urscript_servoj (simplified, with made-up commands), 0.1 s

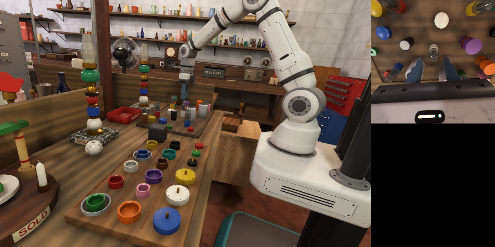R joints 18 30 98 1 52 -29, 579 -167 124, 0 1 -100, 18 -98 -1, 43. Torso joints 384. Camera 167 747 340, 37 -86 -35, -90 -42 9
servoj([0.3151, 0.5153, 1.7136, 0.0087, 0.9151, -0.5046])
rq_move(156)
set_torso([0.384])

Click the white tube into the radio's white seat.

servoj([0.3159, 0.5455, 1.7215, 0.0089, 0.8773, -0.5057])
